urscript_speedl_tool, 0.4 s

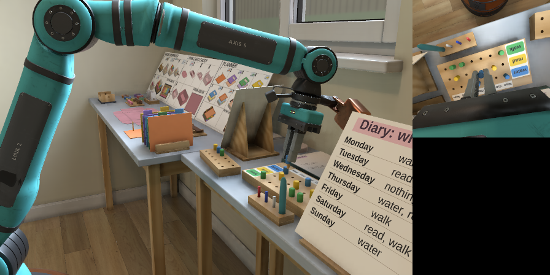R 199 300 854, -23 97 -8, -36 -1 93, 12. Camera 404, 0 28 96, 100 2 0

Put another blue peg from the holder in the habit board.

speedl(in_tool([-0.074, -0.189, -0.018, 0.02, 0.00, -0.08]), a=5)
rq_move(254)
